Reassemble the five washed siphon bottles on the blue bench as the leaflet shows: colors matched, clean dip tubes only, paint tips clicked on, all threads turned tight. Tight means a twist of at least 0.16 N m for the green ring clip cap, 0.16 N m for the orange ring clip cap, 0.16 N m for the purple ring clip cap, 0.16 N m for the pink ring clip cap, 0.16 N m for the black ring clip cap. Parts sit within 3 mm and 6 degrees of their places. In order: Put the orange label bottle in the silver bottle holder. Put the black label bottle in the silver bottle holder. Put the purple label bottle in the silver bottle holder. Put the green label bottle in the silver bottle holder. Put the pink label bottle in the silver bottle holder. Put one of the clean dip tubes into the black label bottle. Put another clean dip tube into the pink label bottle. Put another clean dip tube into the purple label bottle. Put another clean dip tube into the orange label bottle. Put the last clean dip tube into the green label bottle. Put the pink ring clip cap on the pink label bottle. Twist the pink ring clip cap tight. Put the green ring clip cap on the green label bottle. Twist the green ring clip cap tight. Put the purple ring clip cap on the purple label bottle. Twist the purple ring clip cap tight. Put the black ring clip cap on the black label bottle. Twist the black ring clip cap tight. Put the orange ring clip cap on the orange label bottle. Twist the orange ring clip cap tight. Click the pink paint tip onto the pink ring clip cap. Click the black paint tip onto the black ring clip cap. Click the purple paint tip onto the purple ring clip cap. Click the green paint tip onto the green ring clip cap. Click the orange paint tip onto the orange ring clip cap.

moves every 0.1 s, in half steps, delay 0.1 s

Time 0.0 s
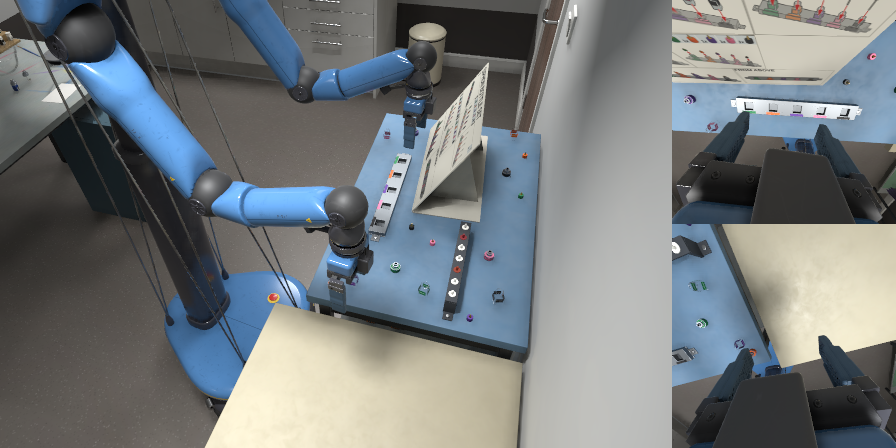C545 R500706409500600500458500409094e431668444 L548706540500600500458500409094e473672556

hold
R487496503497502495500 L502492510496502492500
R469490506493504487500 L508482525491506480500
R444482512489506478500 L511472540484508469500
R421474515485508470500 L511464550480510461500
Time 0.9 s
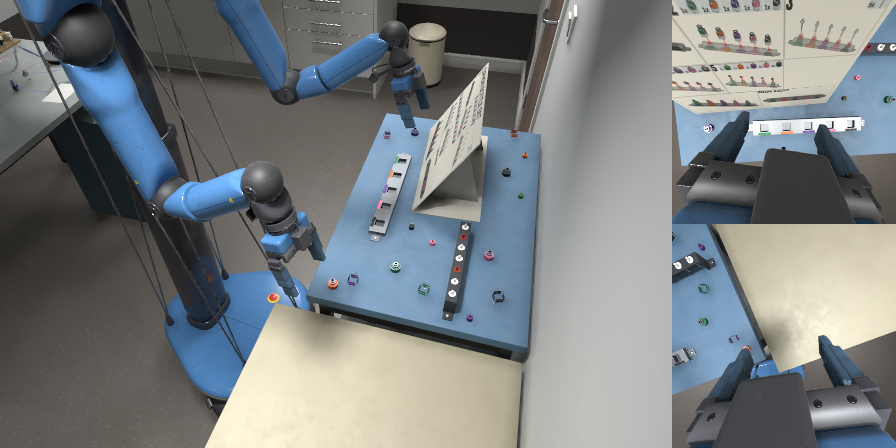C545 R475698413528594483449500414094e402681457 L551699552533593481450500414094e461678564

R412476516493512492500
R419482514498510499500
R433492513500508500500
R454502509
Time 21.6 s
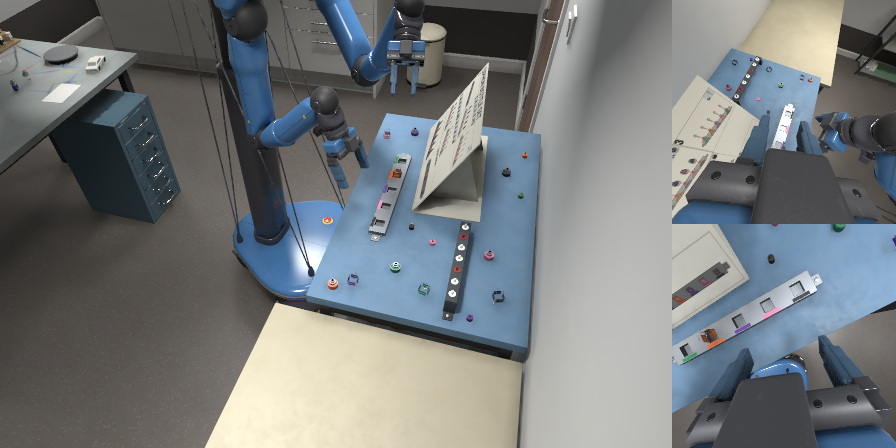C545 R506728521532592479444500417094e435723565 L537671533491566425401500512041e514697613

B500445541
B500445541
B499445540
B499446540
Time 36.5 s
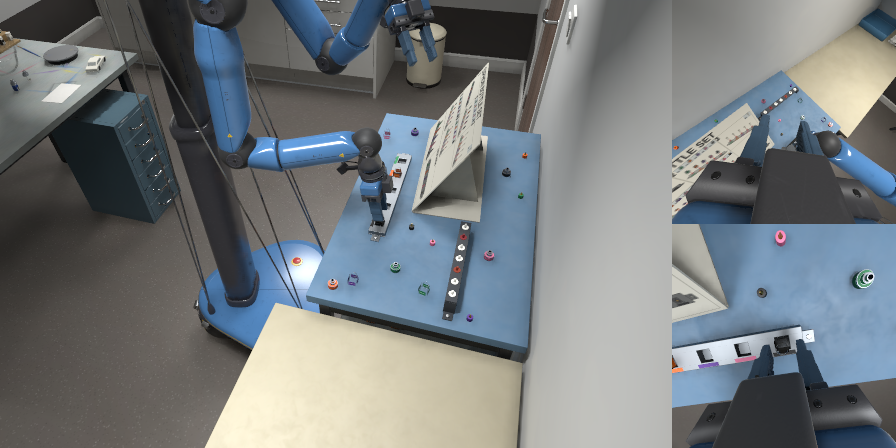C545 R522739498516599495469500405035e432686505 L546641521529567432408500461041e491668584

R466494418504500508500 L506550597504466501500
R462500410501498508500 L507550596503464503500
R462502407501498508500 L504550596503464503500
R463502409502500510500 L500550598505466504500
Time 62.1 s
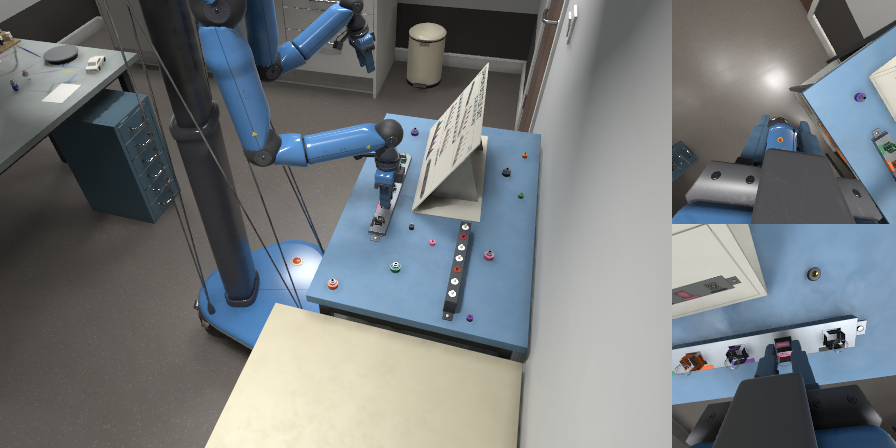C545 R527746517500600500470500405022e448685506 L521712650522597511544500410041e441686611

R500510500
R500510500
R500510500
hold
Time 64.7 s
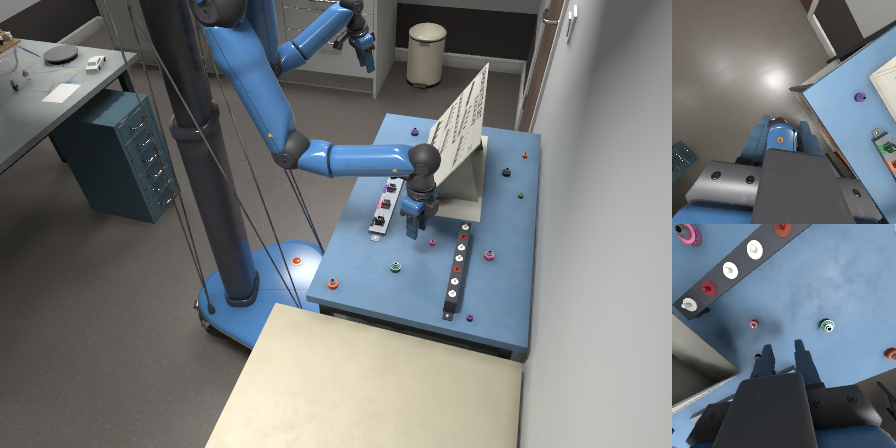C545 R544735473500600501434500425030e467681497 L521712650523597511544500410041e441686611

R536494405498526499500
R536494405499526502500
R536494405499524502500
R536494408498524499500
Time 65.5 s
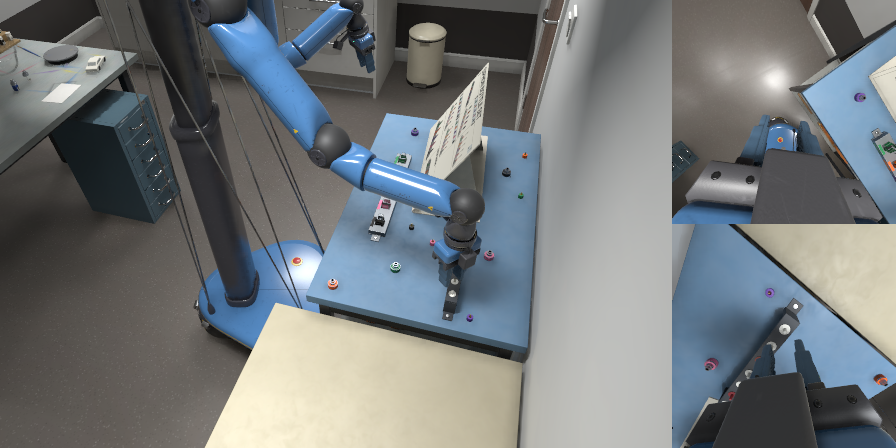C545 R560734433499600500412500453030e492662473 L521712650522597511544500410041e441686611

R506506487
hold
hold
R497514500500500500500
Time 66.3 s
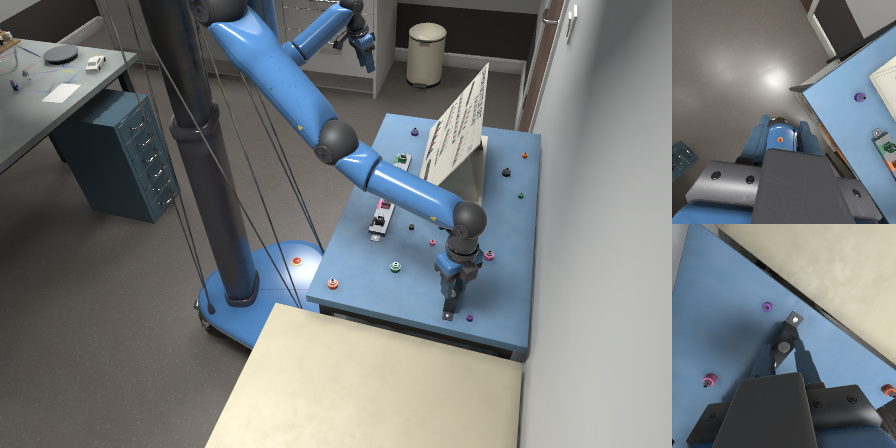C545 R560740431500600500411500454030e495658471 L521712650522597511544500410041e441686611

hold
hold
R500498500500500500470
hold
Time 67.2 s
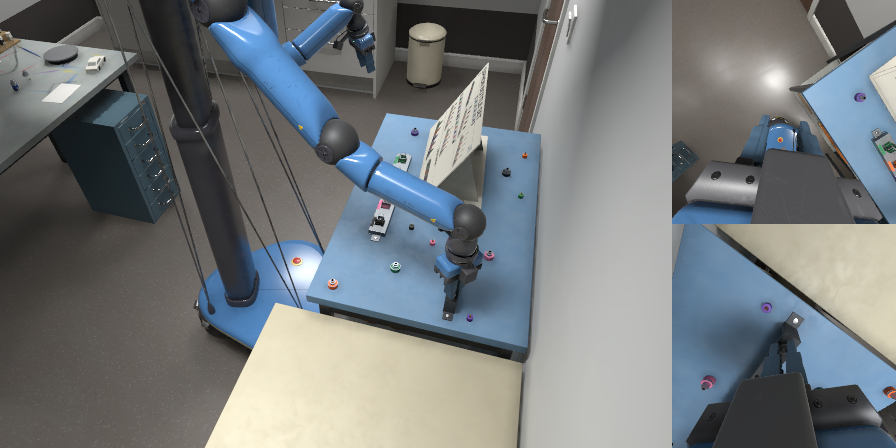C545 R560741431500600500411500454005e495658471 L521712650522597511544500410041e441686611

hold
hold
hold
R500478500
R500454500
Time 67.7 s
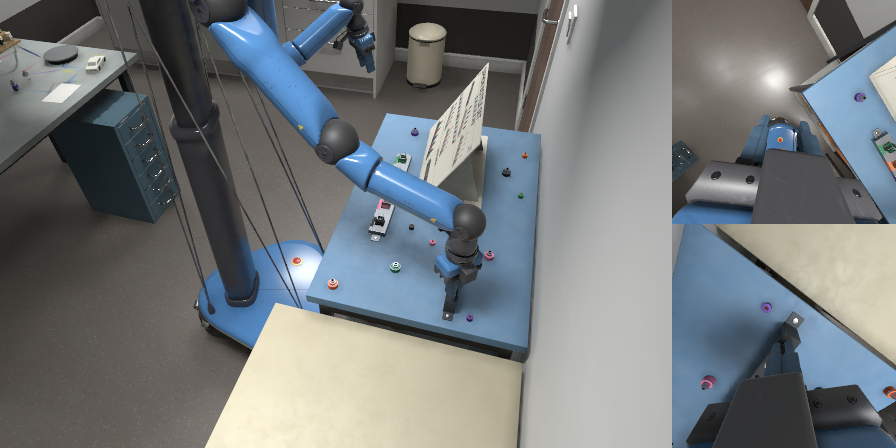C545 R560740431499600500411500454005e495658471 L521712650522597511544500410041e441686611

R497446503
R495448509500498500500
R482460532500490500500
R468476559502480501500
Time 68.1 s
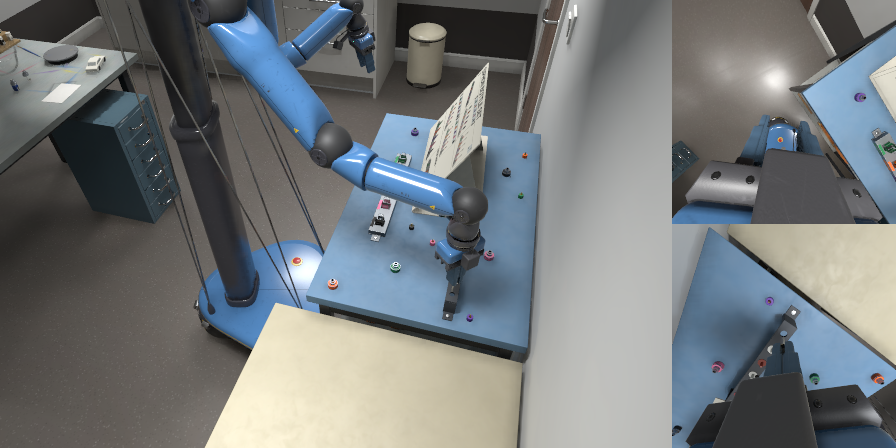C545 R559729432500600500412500453005e492662473 L521712650522597511544500410041e441686611

R456490580502474501500
R451498589500472500500
R449502592500470500500
R449502592502470501500
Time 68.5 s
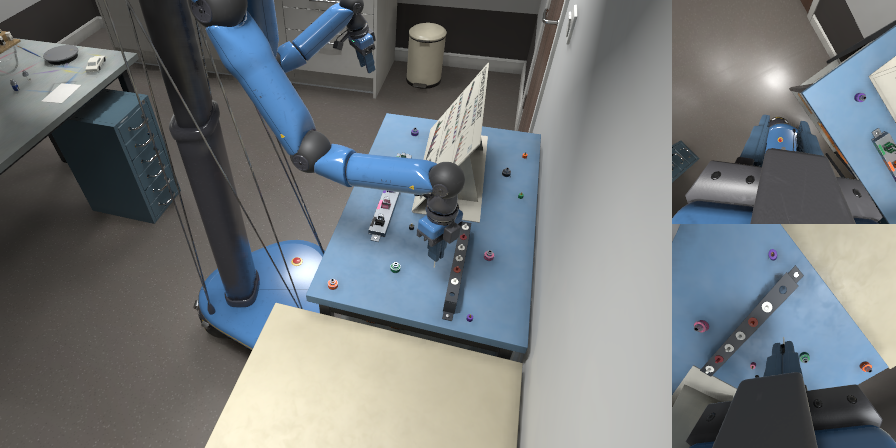C545 R550727450501600499423500436005e480674484 L521712650522597511544500410041e441686611

R449502592502470501500
R450502591502470501500
R450502591502470501500
R449502592502470501500
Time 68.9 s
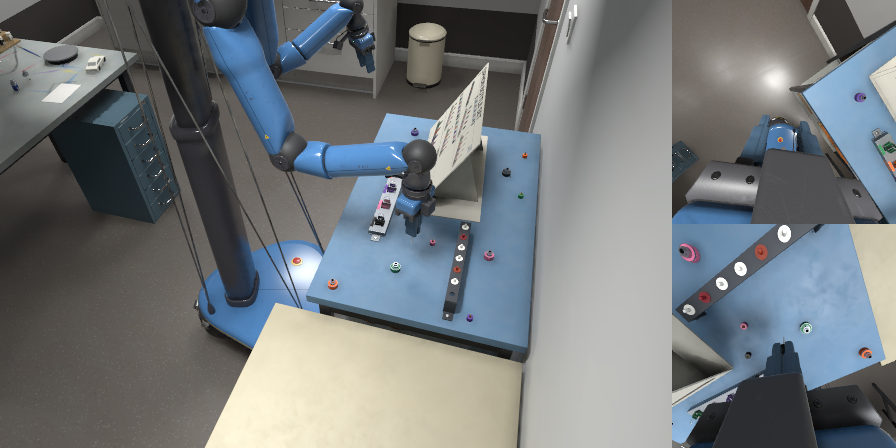C545 R537727473500600500441500419004e462683497 L521712650522597511544500410041e441686611

R450502593502470501500
R450502591502470501500
R455504582502472501500
R461508571500476500500
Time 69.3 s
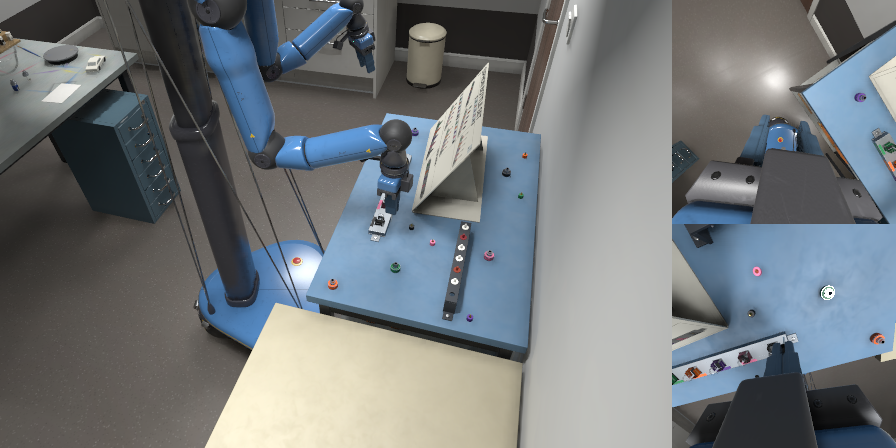C545 R527727490500600500459500409004e452685502 L521712650522597511544500410041e441686611

R473512550500484500500
R483514530502490501500
R493510515
hold
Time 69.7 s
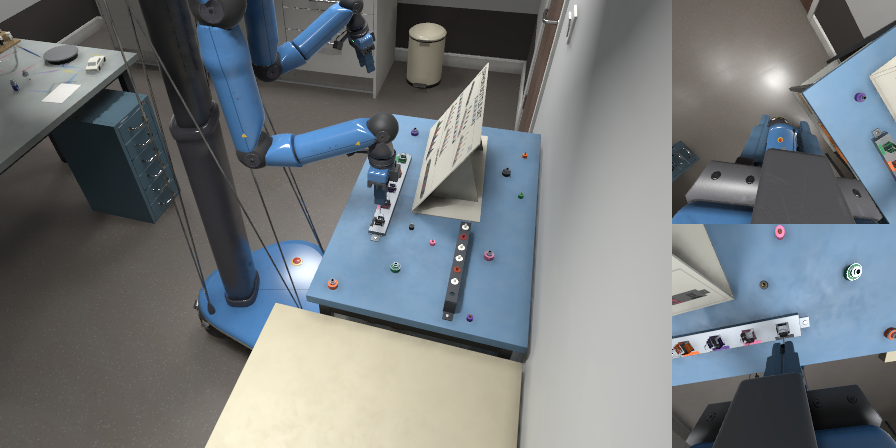C545 R522729500500600500469500405004e444686504 L521712650522597511544500410041e441686611

hold
hold
R500514500
R500530500
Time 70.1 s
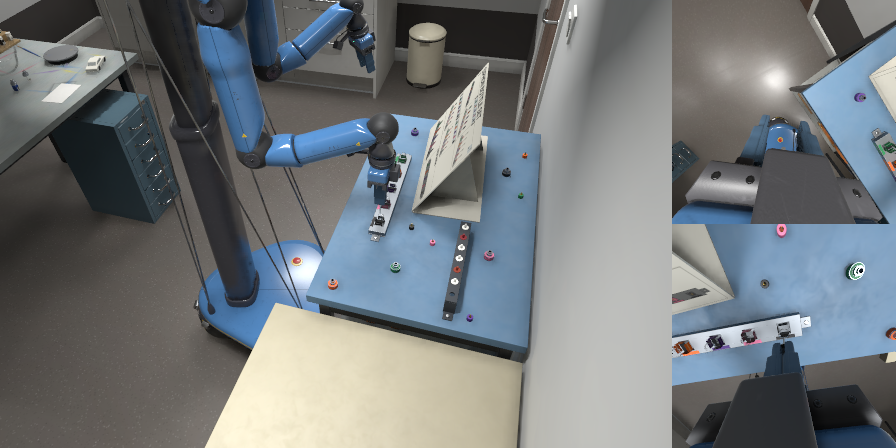C545 R522730500500600500469500405004e444686504 L521712650522597511544500410041e441686611

R500536500
R500536500
R500532500
R500526500
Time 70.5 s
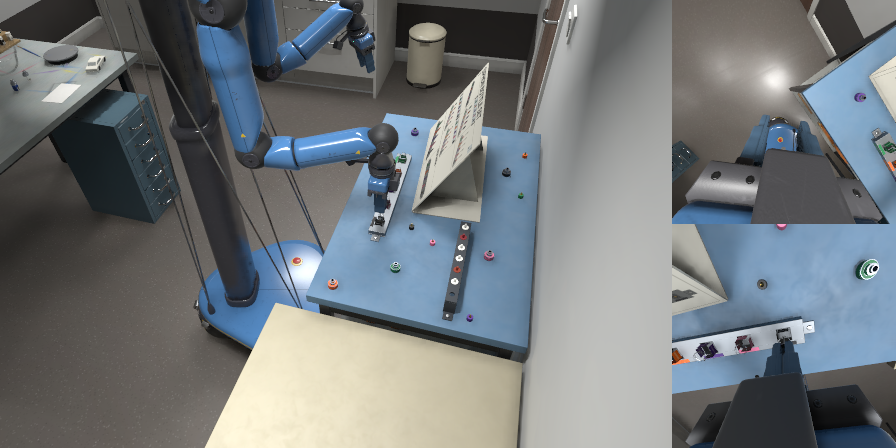C545 R522738500499600500469500405004e443686504 L521712650522597511544500410041e441686611

R498514499
hold
hold
hold
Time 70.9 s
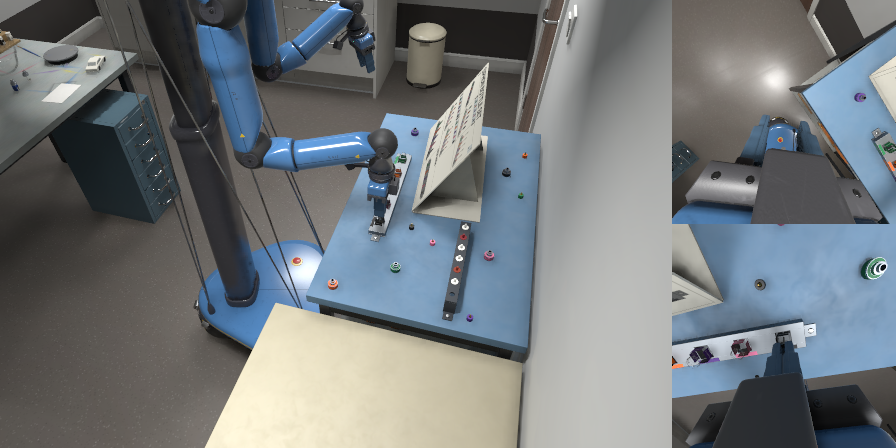C545 R522741500500600500469500405004e442686504 L521712650522597511544500410041e441686611

R500500500500500500513
hold
hold
hold
hold
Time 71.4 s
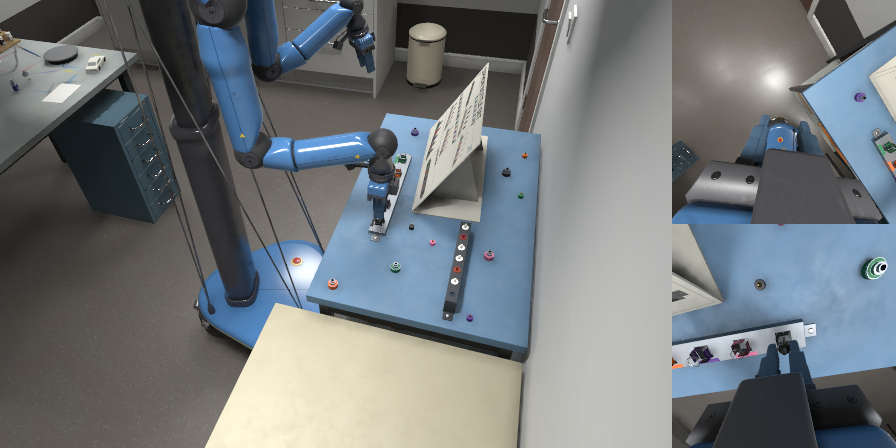C545 R522741500500600500469500405017e442686504 L521712650522597511544500410041e441686611

hold
R501482498500500500512
R504466495
R516466477500508500500
R531476456500518500500
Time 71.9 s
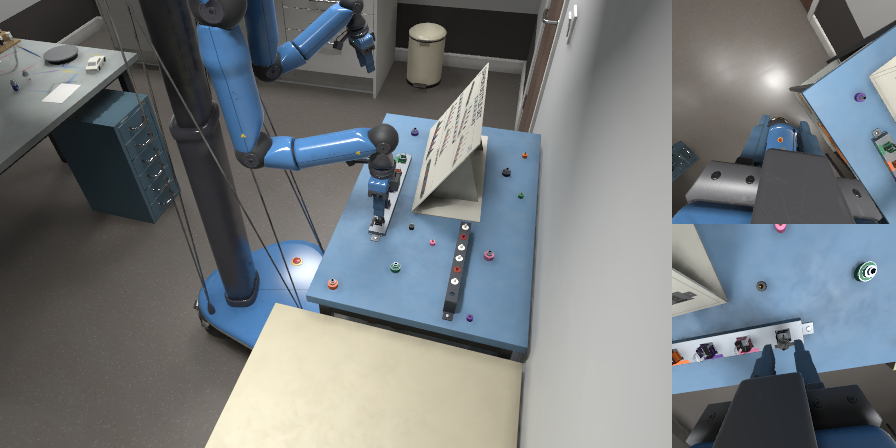C545 R523736499500600500468500405029e443686504 L521712650522597511544500410041e441686611

R544486436500524500500
R552494423500528500500
R557496420500530500500
R555498419500530500500
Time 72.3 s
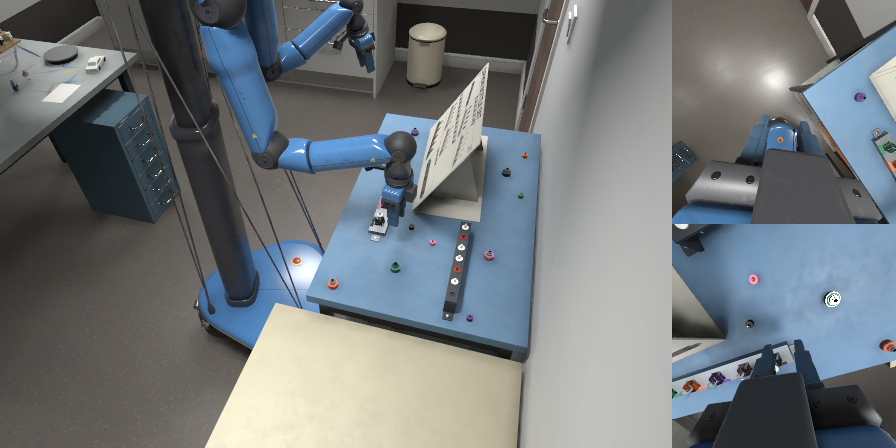C545 R533733484500600501450500413029e454685502 L521712650523597511544500410041e441686611

R555498419498532499500
R554496420498532499500
R554496420498530499500
R555498419498530499500
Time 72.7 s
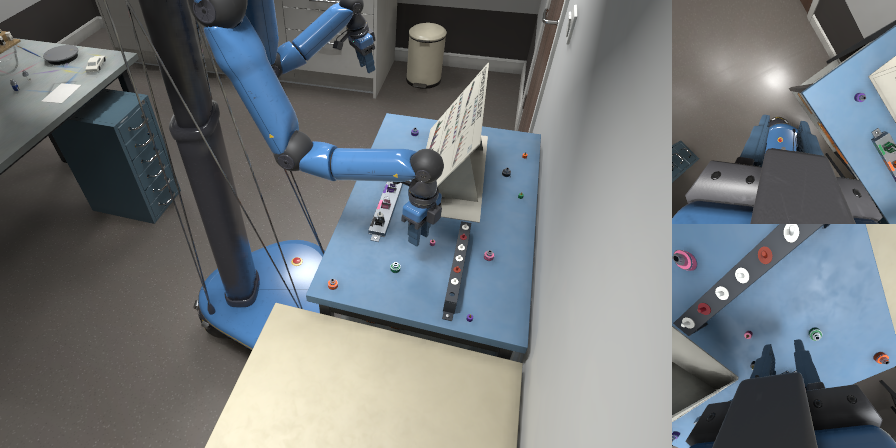C545 R545733466500600501431501428029e469680494 L521712650523597511544500410041e441686611

R554498420500530500500
R554498423500528500500
R549500429498526499500
R541502440498522499500
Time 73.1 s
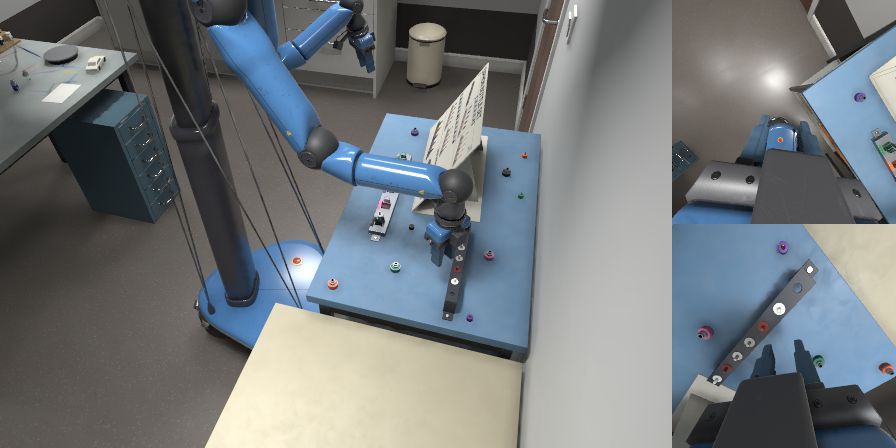C545 R559733447500600501415500447029e487669481 L521712650522597511544500410041e441686611

R528506459498516499500
R517510475498510499500
R507508488
hold
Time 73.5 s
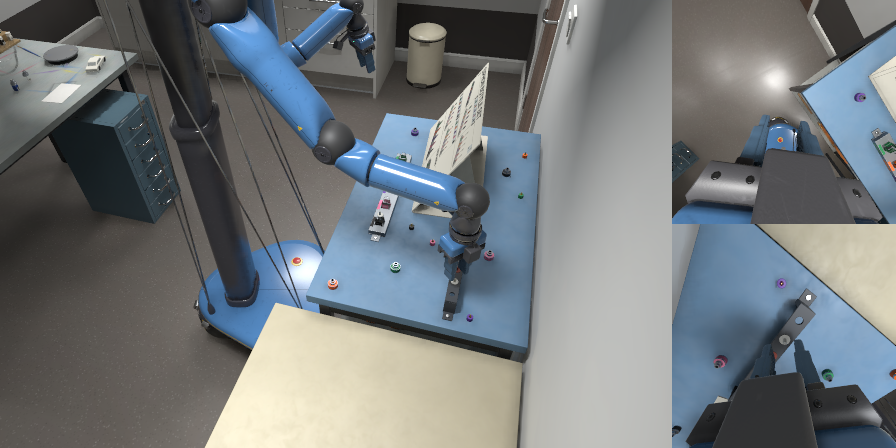C545 R563735440500600500411500454029e493663477 L521712650522597511544500410041e441686611

hold
R499512502
R497526500
R498528499
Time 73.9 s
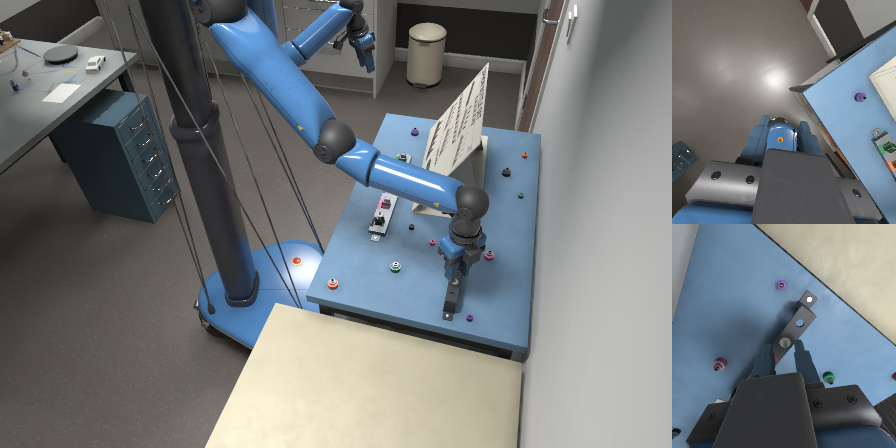C545 R563738440500600500411500454029e494662476 L521712650522597511544500410041e441686611

R500520500500502500500
R500510500
hold
hold
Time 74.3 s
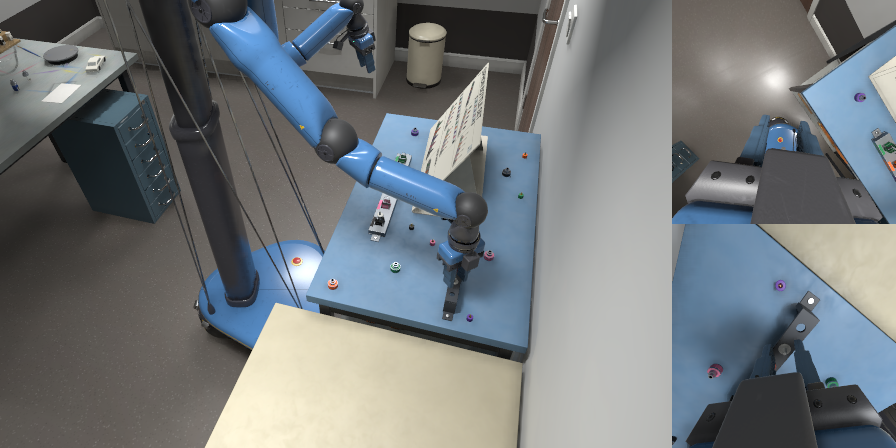C545 R563741440500600500411500455029e494661476 L521712650522597511544500410041e441686611

R499498502500500500470
hold
R500500500
hold
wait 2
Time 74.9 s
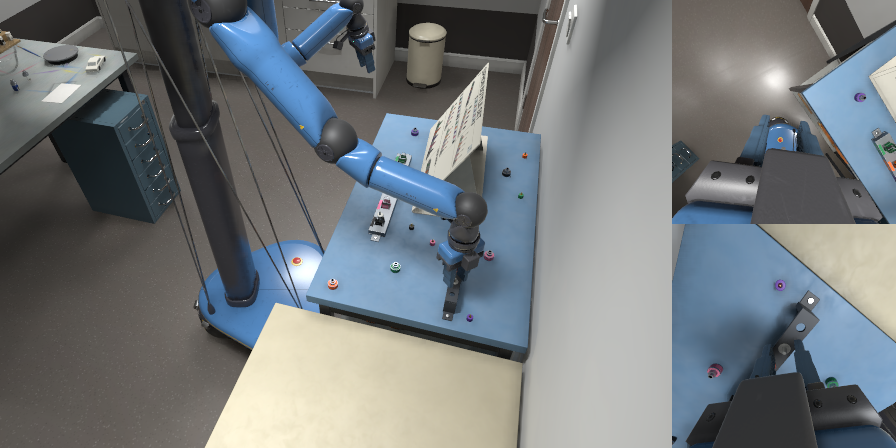C545 R563741440500600500411500455029e494661476 L521712650522597511544500410041e441686611

hold
hold
hold
hold
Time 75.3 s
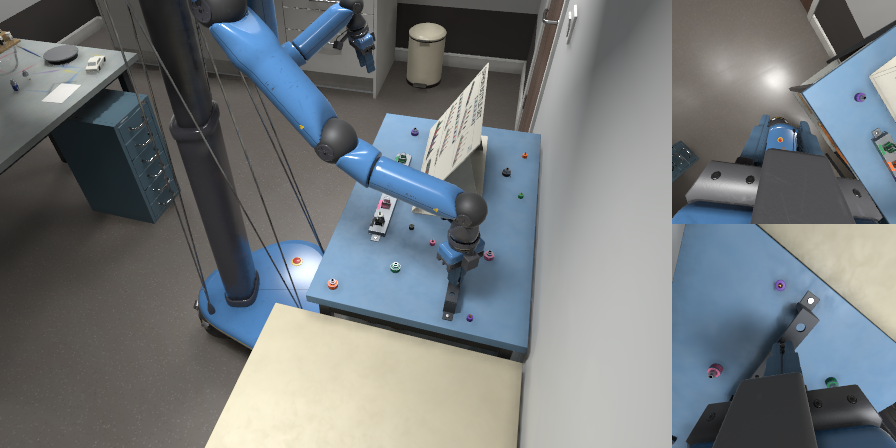C545 R563741440500600500411500455004e494661476 L521712650522597511544500410041e441686611

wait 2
R500476500
R500450500
R497442503500498500500
R491448514499496502500
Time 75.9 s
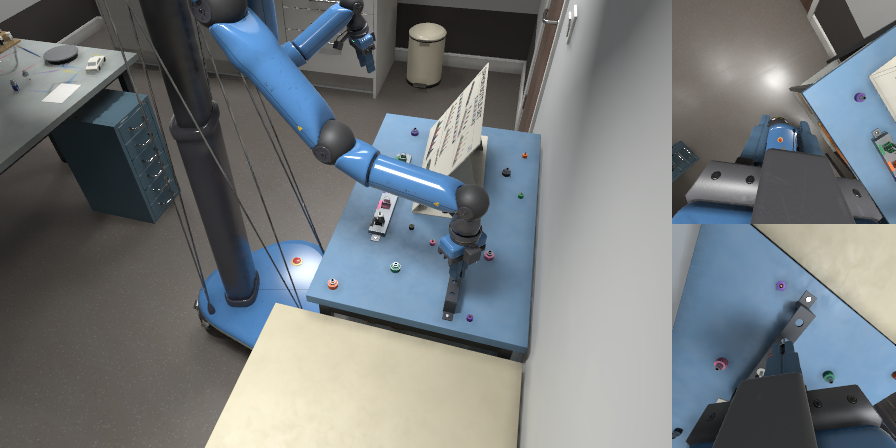C545 R563734440501600500411501455004e493663477 L521712650522597511544500410041e441686611

R482464542499488502500
R468480572502480501500
R458492590502474501500
R455498597500472500500
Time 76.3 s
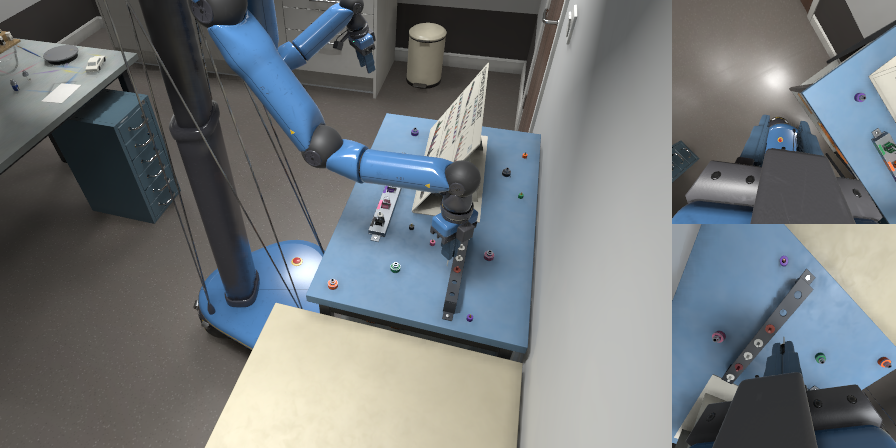C545 R558727451500600500416500445004e486670483 L521712650522597511544500410041e441686611

R454502602500470500500
R454502602502470501500
R454502599502470501500
R454504599502470501500
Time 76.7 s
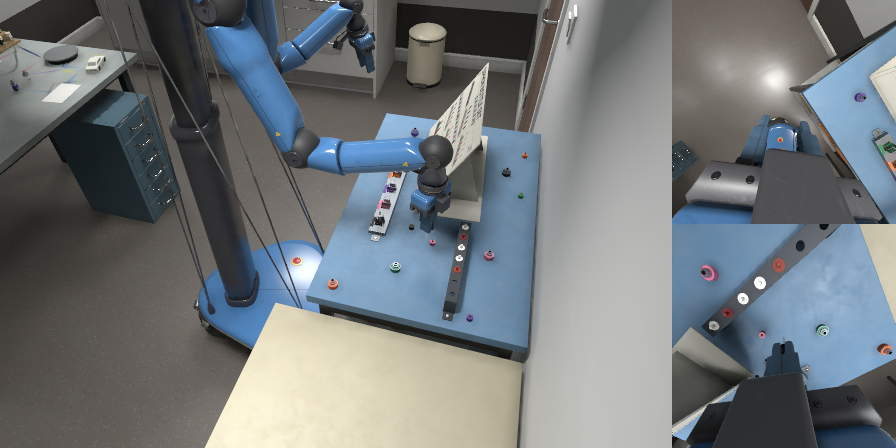C545 R547727476501600499433500426004e470680496 L521712650522597511544500410041e441686611

R454504602502470501500
R454502602502472501500
R455502600502472501500
R454502599502470501500
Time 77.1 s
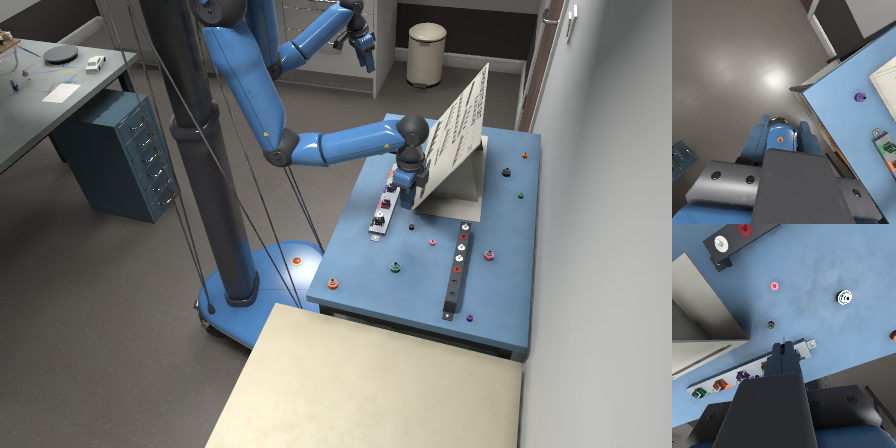C545 R536727498500600500451500413004e458684503 L521712650522597511544500410041e441686611

R457504591502472501500
R464506579500476500500
R473512558500484500500
R484516536502490501500
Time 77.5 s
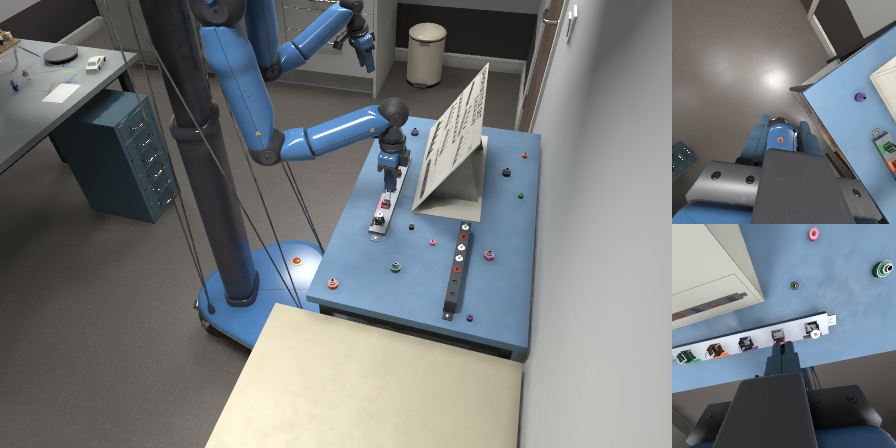C545 R529728514500600499466499406004e451685506 L521712650522597511544500410041e441686611

R493510518
hold
R500500500
hold
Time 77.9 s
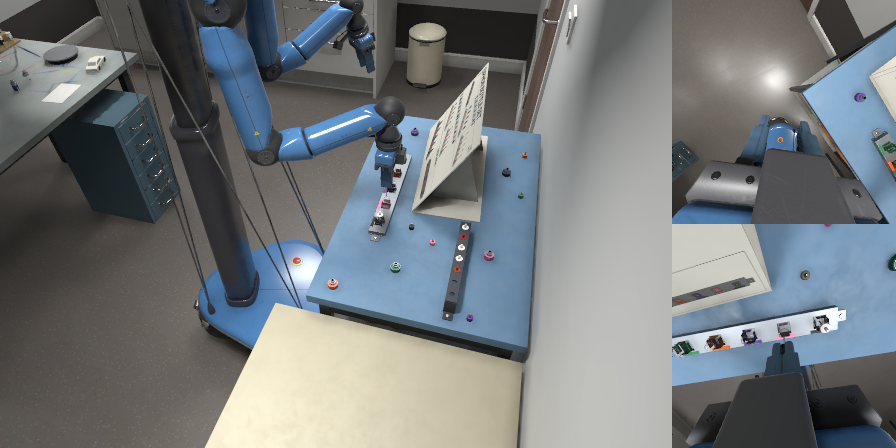C545 R527730517500600500469500405004e450685506 L521712650522597511544500410041e441686611

R500502500
R500514500
R500528500
R500536500
R501536498
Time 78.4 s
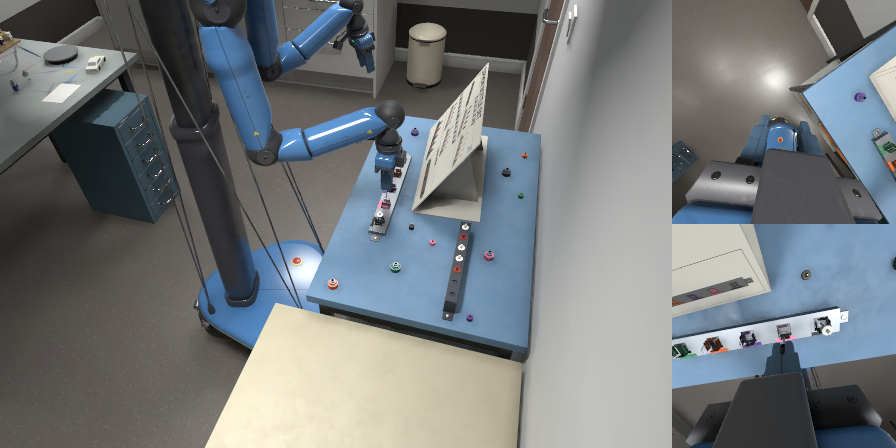C545 R527733517499600500469500405004e449685506 L521712650522597511544500410041e441686611

R500530497
R498524499
R499514502
hold
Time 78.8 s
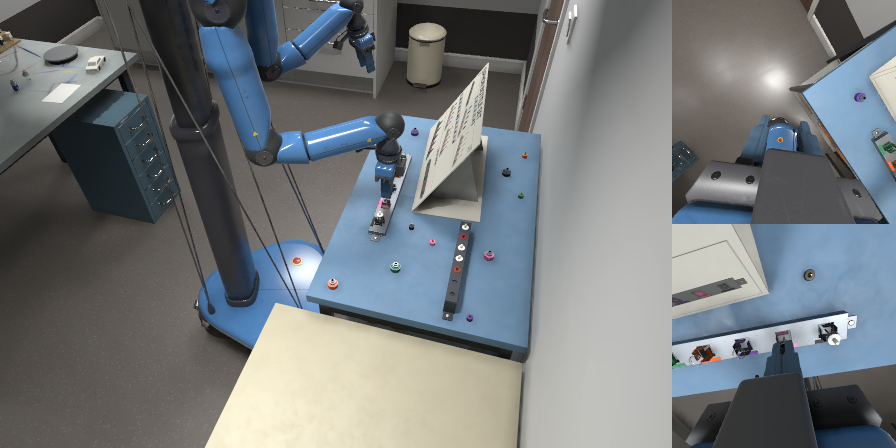C545 R528740517500600500469500405004e449685506 L521712650522597511544500410041e441686611

R500500500
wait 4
R501500498
hold
hold
hold
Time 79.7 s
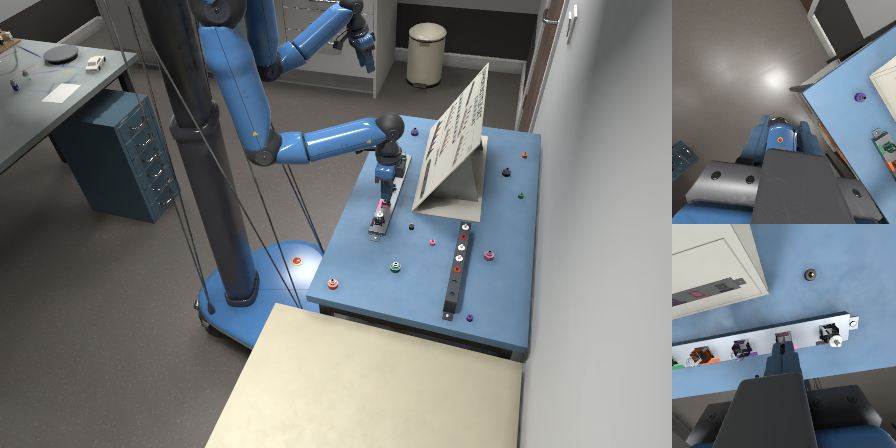C545 R528741517500600500469500405004e449685506 L521712650522597511544500410041e441686611

R500500500501498498513
hold
R500500500500500500500
hold
hold
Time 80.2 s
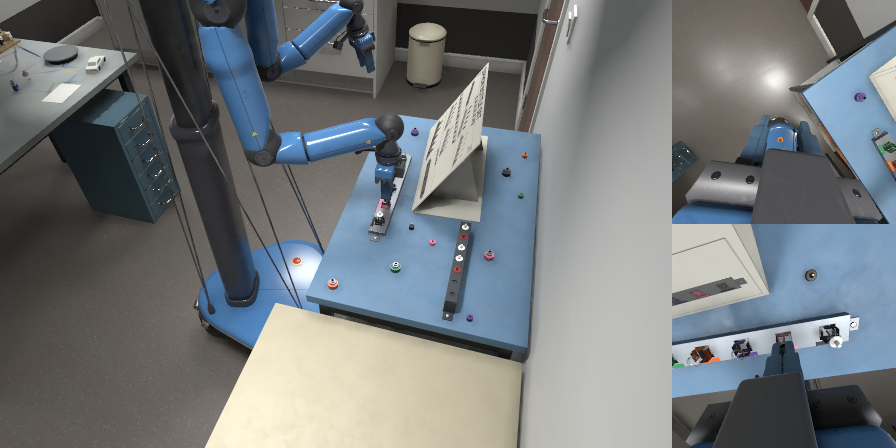C545 R528741517500600500469500405013e448685506 L521712650522597511544500410041e441686611

hold
hold
hold
R500480497500500500512
R505464491
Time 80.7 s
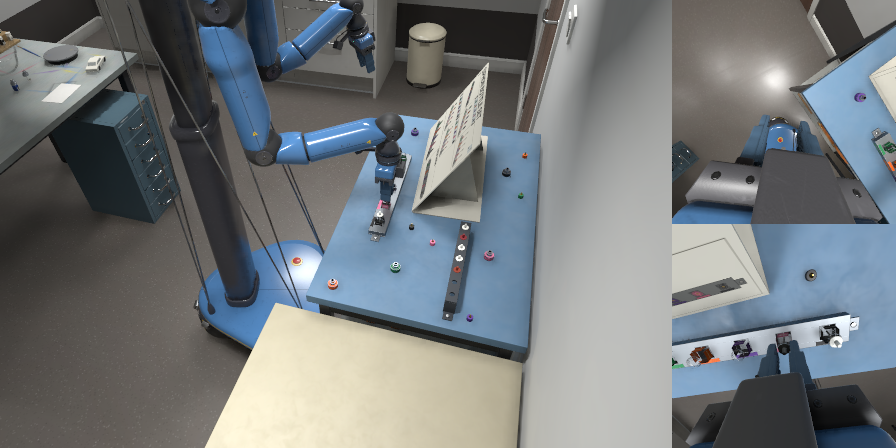C545 R528740517500600500469500405017e449685506 L521712650522597511544500410041e441686611

R521466468
R541476443
R554488423
R560496413
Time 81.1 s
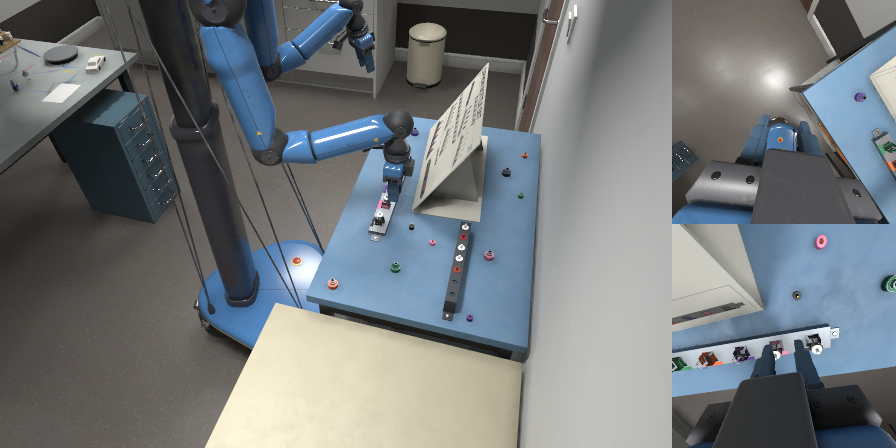C545 R536733505500600501469501405029e456684505 L521712650523597511544500410041e441686611

R563498409
R563498409
R562496411
R562496411
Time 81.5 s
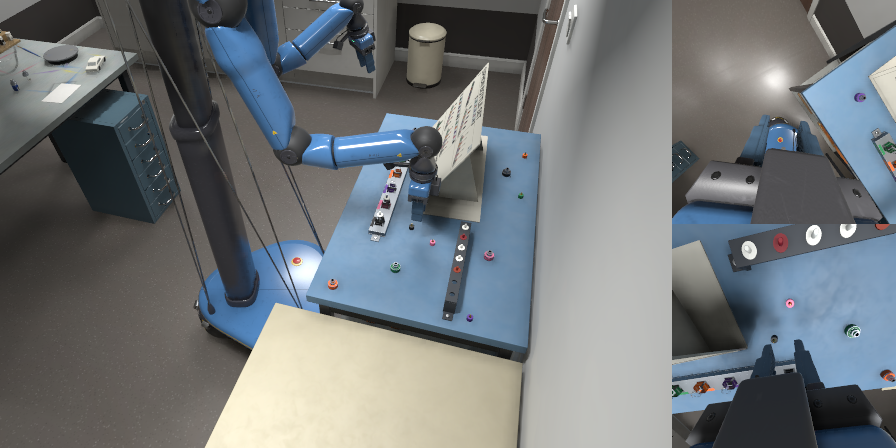C545 R550733485500600501469501405029e471680499 L521712650523597511544500410041e441686611

R562496411
R563498412
R558500419
R549502429
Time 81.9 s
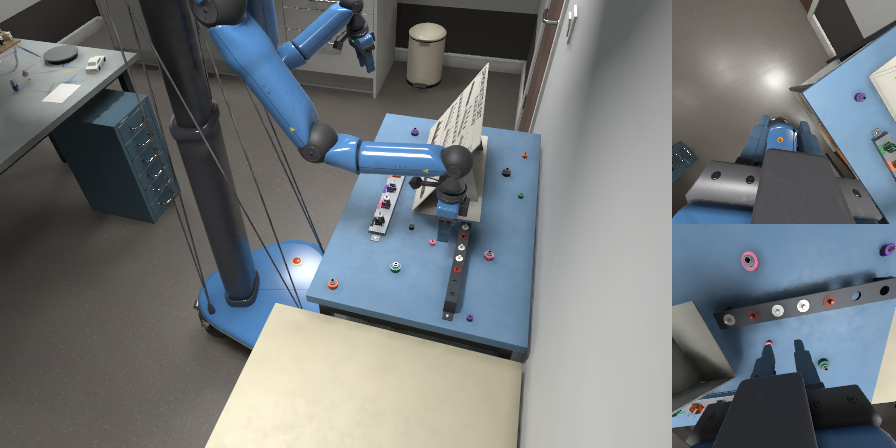C545 R563733466500600501469501405029e487671490 L521712650523597511544500410041e441686611

R536508449
R522512469
R510508488
R503500497
